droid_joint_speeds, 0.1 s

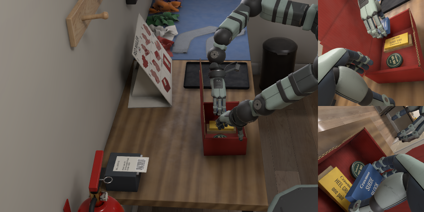R joints 99 28 71 91 40 -22 -108, 488 -22 108, 0 -1 -100, 0 100 -1, 66, tips 12 1 105, 19 79 105, 4 80 105, -11 76 102. L joints 138 39 11 112 -7 -21 -70, 465 181 149, -10 -16 -98, -57 82 -7, 69, tips 12 2 105, 17 -80 106, 3 -80 105, -10 -81 102. Torso joints 714. Base. Camera 634 1405 1105, 5 -82 -57, -100 -3 -5

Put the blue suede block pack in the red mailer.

[0.00, 0.00, 0.00, 0.00, 0.00, 0.00, 0.00, 0.37, 0.000, 0.000, 0.000, 0.000, 0.000, 0.000, 0.000, 0.000, 0.000, 0.000, 0.000, 0.000, 0.00, 0.00, 0.00, 0.00, 0.00, 0.00, 0.00, 0.14, 0.000, 0.000, 0.000, 0.000, 0.000, 0.000, 0.000, 0.000, 0.000, 0.000, 0.000, 0.000, 0.000, 0.000, 0.000, 0.00]
